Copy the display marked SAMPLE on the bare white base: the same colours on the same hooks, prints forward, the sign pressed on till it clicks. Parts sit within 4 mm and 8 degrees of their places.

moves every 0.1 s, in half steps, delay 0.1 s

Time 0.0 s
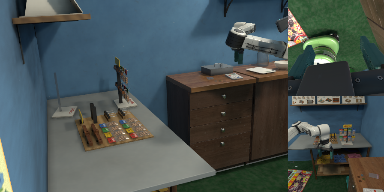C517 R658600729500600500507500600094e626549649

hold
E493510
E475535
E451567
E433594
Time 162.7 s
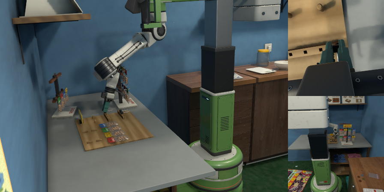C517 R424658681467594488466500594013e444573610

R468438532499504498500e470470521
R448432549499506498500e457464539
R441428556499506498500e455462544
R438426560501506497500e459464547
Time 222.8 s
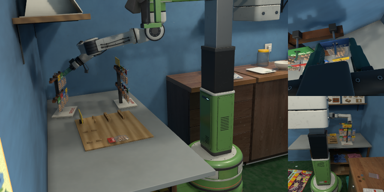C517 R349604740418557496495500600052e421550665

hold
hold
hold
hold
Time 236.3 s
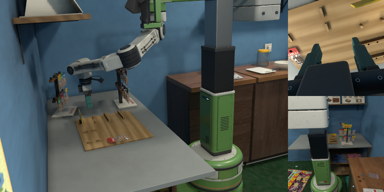C517 R415630624505600507474495596064e479554574

R567542415506496467500
R568544417506496467500
R571546420506498467500e521512498
R574546423506498467500e513512501
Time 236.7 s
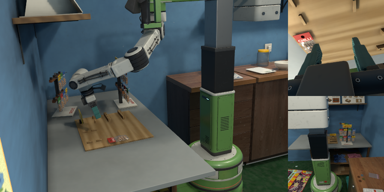C517 R429639605527595512470497595064e487557572

R571548424504498468500e504518505
R566550428505498470500e499524509
R550548448504498477500
R529544471501498487500
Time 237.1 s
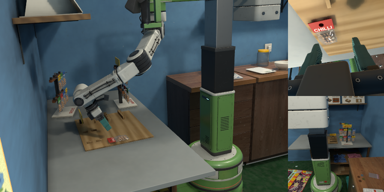C517 R444649589549586517468499595064e489561573

R511532489
hold
R499502498
hold
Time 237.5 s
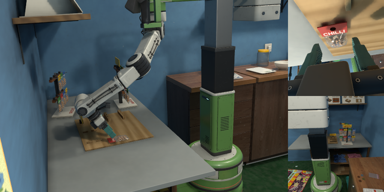C517 R448656585554582519467500594064e488566575

hold
hold
R501516502502500499500
R501534502
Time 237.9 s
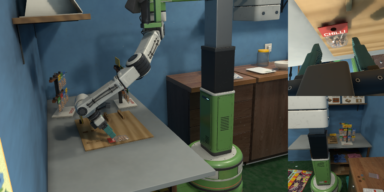C517 R448656585553583518467500594064e488565575

R501540502
R500532500499500498500
R500518500
R500506500
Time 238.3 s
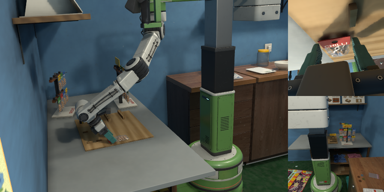C517 R448664585555582519467500594064e486570578

hold
hold
R500500500500500500486
hold
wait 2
